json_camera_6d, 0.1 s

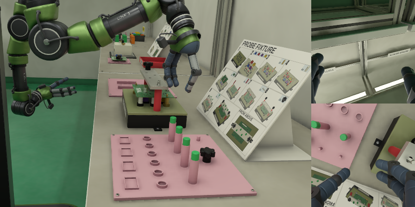R 69 -54 851, -7 95 29, -62 -27 74, 43, tips 0 -31 146, 12 29 146, -12 30 147. L -414 -91 1473, 88 -36 32, -46 -40 79, 126, tips 0 75 145, 12 -74 147, -12 -74 147. Base. Camera 325, 6 -96 -28
{"right": {"position": [0.069, -0.054, 0.851], "rotation": [-0.783, 0.126, -0.610, -0.618, -0.270, 0.738], "gripper": 0.043, "thumb": [0.000, -0.031, 0.146], "index": [0.012, 0.029, 0.146], "middle": [-0.012, 0.030, 0.147]}, "left": {"position": [-0.414, -0.091, 1.473], "rotation": [0.151, 0.843, 0.517, -0.457, -0.404, 0.793], "gripper": 0.126, "thumb": [0.000, 0.075, 0.145], "index": [0.012, -0.074, 0.147], "middle": [-0.012, -0.074, 0.147]}, "base": [0.000, 0.000, 0.000]}

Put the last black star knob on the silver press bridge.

{"right": {"position": [0.086, -0.012, 0.802], "rotation": [-0.834, 0.107, -0.541, -0.549, -0.269, 0.792], "gripper": 0.043, "thumb": [0.000, -0.031, 0.146], "index": [0.012, 0.029, 0.146], "middle": [-0.012, 0.030, 0.147]}, "left": {"position": [-0.414, -0.091, 1.473], "rotation": [0.152, 0.843, 0.516, -0.457, -0.403, 0.793], "gripper": 0.126, "thumb": [0.000, 0.075, 0.145], "index": [0.012, -0.074, 0.147], "middle": [-0.012, -0.074, 0.147]}, "base": [0.000, 0.000, 0.000]}
